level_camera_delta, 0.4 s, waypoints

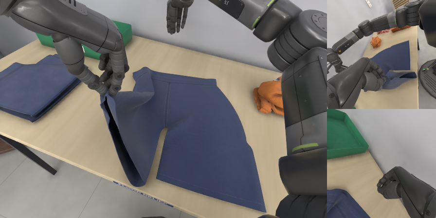R 51 276 614, 0 100 0, -16 0 99, 0, tips 15 44 123, 21 54 125, 4 52 125, -12 50 122, -28 53 109. L -83 188 194, 0 100 -1, -94 0 -35, 0, tips 17 -45 122, 21 -59 126, 4 -53 124, -12 -49 122, -28 -51 109. Base. Head -26 41. Camera 448, 6 77 63, 100 -8 0

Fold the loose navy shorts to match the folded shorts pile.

R500500500t500502499i499496499m500499500r500500500l500499500 L500500500t502477488i499520492m500506497r500500500l500500500 B500500500
